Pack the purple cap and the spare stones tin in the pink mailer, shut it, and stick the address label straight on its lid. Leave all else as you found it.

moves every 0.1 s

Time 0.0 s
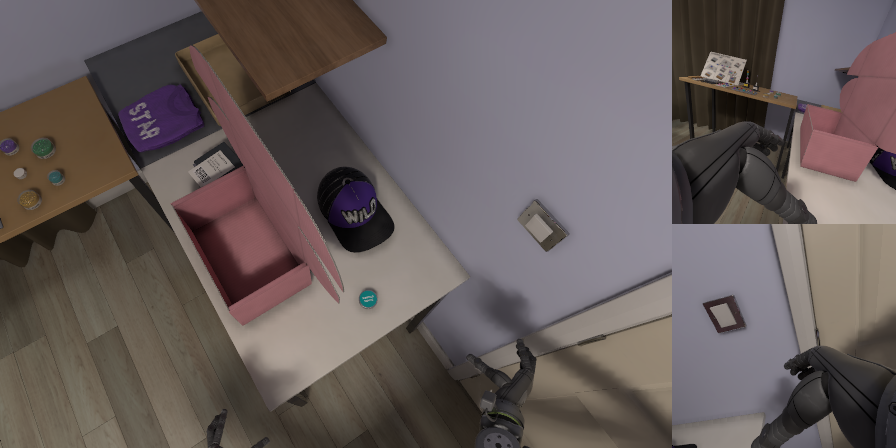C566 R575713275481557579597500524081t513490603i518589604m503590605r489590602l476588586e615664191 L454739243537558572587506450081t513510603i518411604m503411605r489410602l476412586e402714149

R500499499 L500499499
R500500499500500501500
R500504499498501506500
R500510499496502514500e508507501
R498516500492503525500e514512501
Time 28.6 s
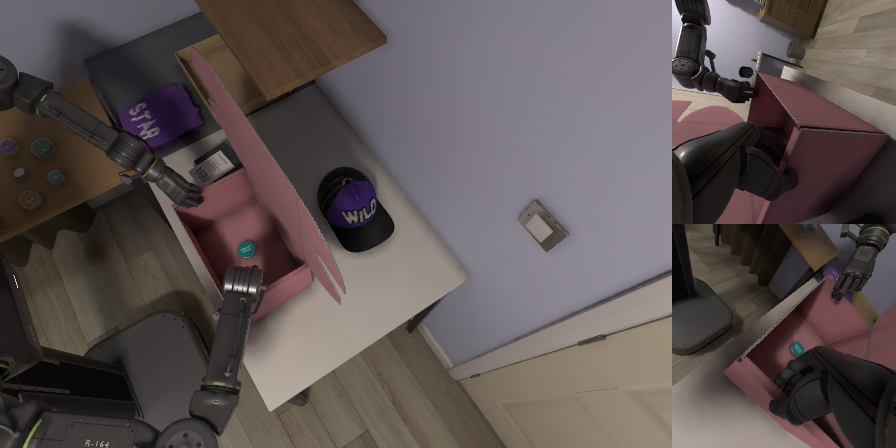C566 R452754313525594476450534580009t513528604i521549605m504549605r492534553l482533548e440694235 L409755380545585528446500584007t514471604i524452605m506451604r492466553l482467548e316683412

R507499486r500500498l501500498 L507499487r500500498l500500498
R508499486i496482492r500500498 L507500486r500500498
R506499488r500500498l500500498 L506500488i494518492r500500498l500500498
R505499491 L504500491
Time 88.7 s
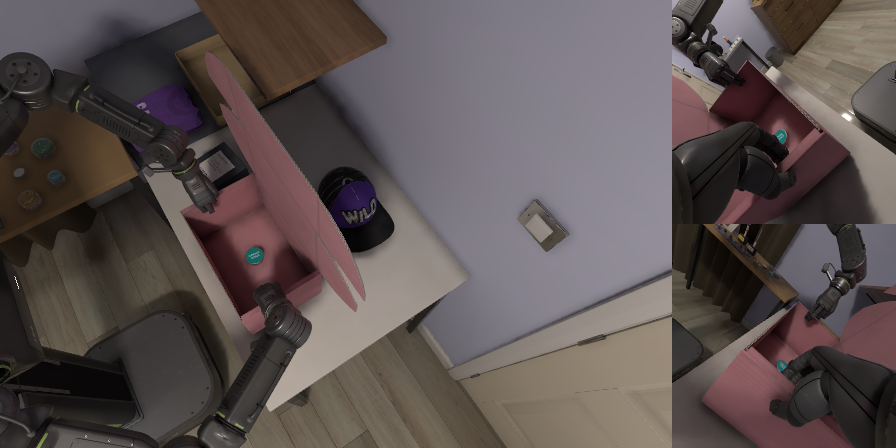C566 R459758309496600505446493584009t512527604i520549605m506549605r492536547l481535543e434710227 L415755377496597523448478582008t512468603i518447605m506447605r491466552l482467548e341676406

L497499503481500487500t505472485i499519492r500500498l501500498
R499499500t501508498 L497500503481500487500r500500498l500500498
Ri500499500m499495498 L497500503481500487500t504474486m498518491r500500498
L497500503481500487500
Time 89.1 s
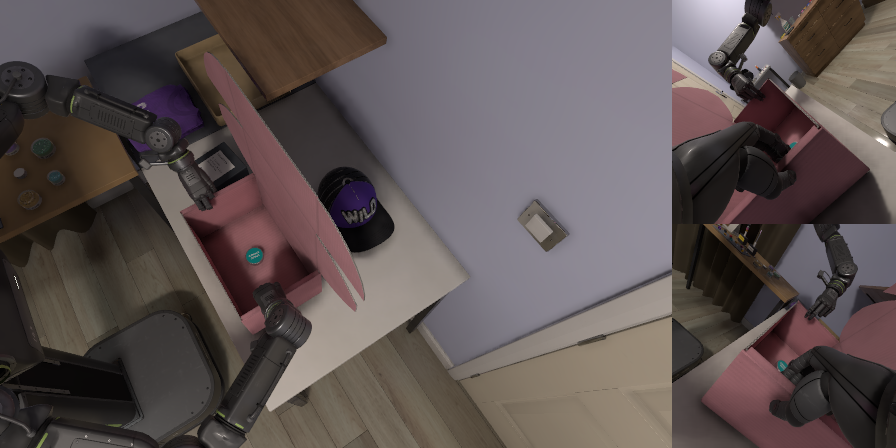C566 R459758309496600505446493584009t512527604i519549605m506548605r492536547l481535543e434710227 L415755377511599500447506584007t513467603i522447605m507447605r492466550l482467545e331686409

L497500503480500488500r500499498l500499498
L497500503480500488500
Rt501507498 L497500503480500487500
L497501502481500487500t503477488m497519489r500499499l500499499
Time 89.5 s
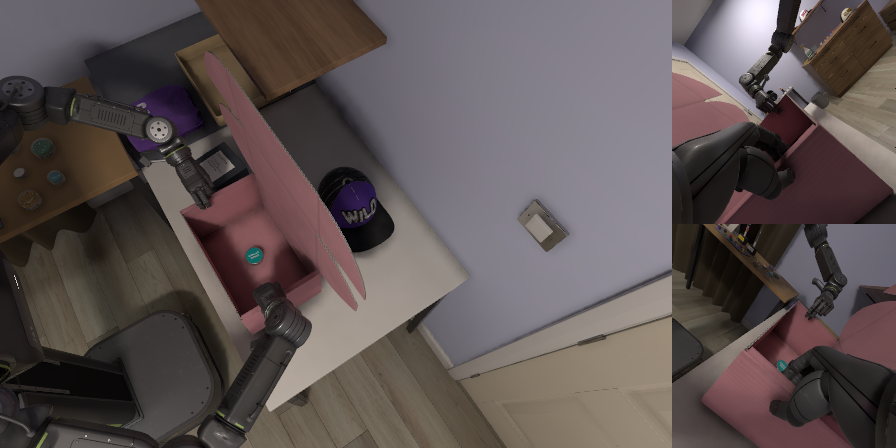C566 R459758309496600505446494584009t512527604i519549605m505549606r492536547l481535543e434710227 L414755378526593474450536579006t513464602i523446606m507446607r492465548l482466543e324697409

L497501502481500487500
L498501502480500487500t504479490i494521491m497521488r500499499e492536489
L498501502480500487500
L497501501480500486500e497538485
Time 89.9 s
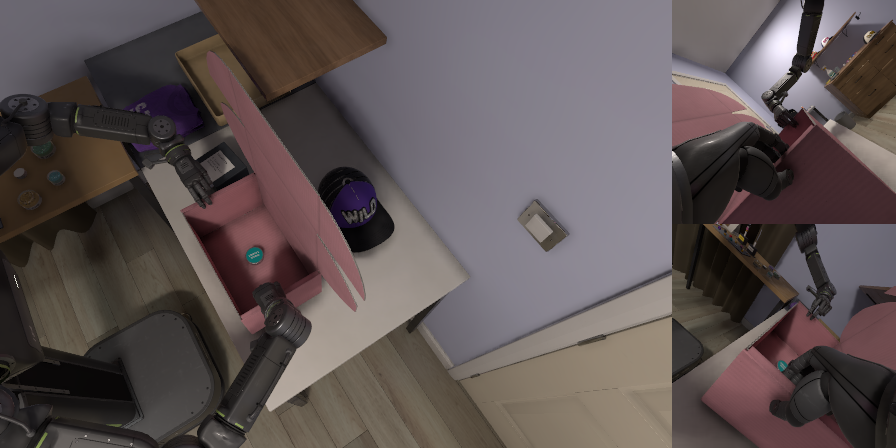C566 R459758309496600505446493584009t512527604i519550605m505549606r492536547l481535543e434710228 L414755378539580455456559568007t511465601i522445606m504445607r492464547l482466543e320708407

L497501501483500488500i495520492m500522487r500499499l500499500
Lt507478489i495522491
Lt508475488
Rt501508498i500497499m500493497
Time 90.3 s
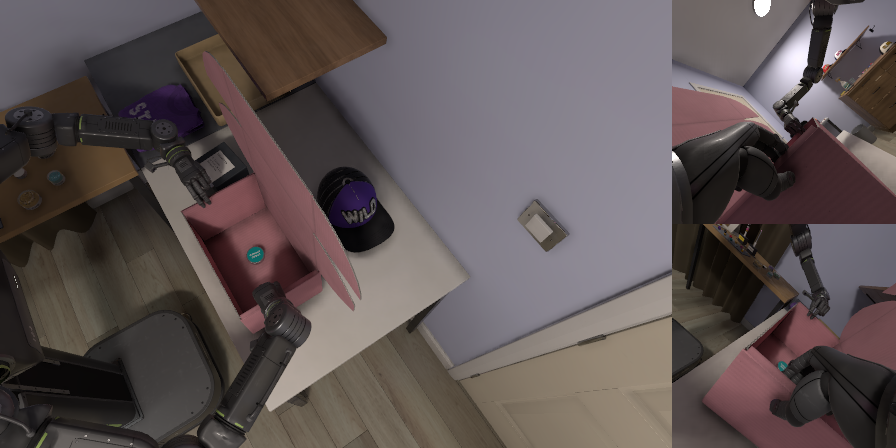C566 R459758309496600505446493584009t512528604i520550605m505549606r492536547l481535543e434710228 L414755378545572447461569561009t511467603i522445606m505445607r492464547l481465543e319715404

Rt501510497i500496498m500492496
L499499499498501499500
hold
Rt501510497i499496499
